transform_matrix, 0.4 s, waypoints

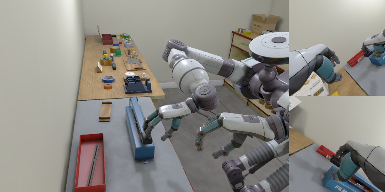R 752 162 143, 44 -4 -89, 90 1 44, 55, tips 21 21 153, 34 97 154, 9 96 154. L 663 422 271, 49 -16 -86, -82 27 -51, 37, tips 22 -29 154, 34 -87 155, 9 -86 155. Base. Camera 967 921 708, -18 -88 -45, -98 19 3
right matrix: 0.005 0.896 0.444 0.752 0.999 0.015 -0.041 0.162 -0.043 0.444 -0.895 0.143; gripper: 0.055; thumb: 0.021 0.021 0.153; index: 0.034 0.097 0.154; middle: 0.009 0.096 0.154
left matrix: -0.316 -0.815 0.485 0.663 -0.949 0.271 -0.162 0.422 0.001 -0.512 -0.859 0.271; gripper: 0.037; thumb: 0.022 -0.029 0.154; index: 0.034 -0.087 0.155; middle: 0.009 -0.086 0.155
base: 0.000 0.000 0.000

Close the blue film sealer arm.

right matrix: 0.005 0.902 0.431 0.755 0.999 0.017 -0.046 0.162 -0.049 0.431 -0.901 0.115; gripper: 0.051; thumb: 0.022 0.021 0.153; index: 0.033 0.092 0.155; middle: 0.009 0.093 0.155
left matrix: -0.316 -0.816 0.484 0.665 -0.949 0.271 -0.163 0.423 0.002 -0.510 -0.860 0.269
